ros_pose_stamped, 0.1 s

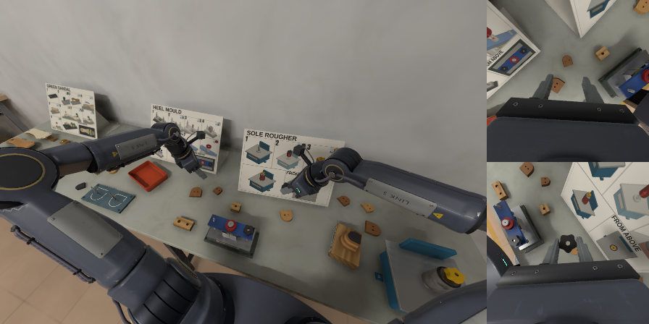R 449 -10 215, 22 45 -87, 90 -43 1, 33. L 456 335 178, 24 -25 -94, -72 -70 0, 58. Base. Camera 50 25 711, 67 21 -71, 30 -95 0
right_pose: {position: {x: 0.4487, y: -0.0102, z: 0.2148}, orientation: {x: -0.815, y: -0.517, z: -0.221, w: 0.136}}
right_gripper: {position: 0.0330}
left_pose: {position: {x: 0.4561, y: 0.3354, z: 0.1782}, orientation: {x: 0.907, y: -0.383, z: 0.161, w: 0.067}}
left_gripper: {position: 0.0578}
base: {forward: 0.0000, left: 0.0000, turn_left: 0.000}

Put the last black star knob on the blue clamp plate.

right_pose: {position: {x: 0.4190, y: 0.0368, z: 0.2161}, orientation: {x: -0.775, y: -0.575, z: -0.211, w: 0.156}}
right_gripper: {position: 0.0000}
left_pose: {position: {x: 0.4561, y: 0.3355, z: 0.1782}, orientation: {x: 0.907, y: -0.383, z: 0.161, w: 0.067}}
base: {forward: 0.0001, left: -0.0001, turn_left: 0.000}
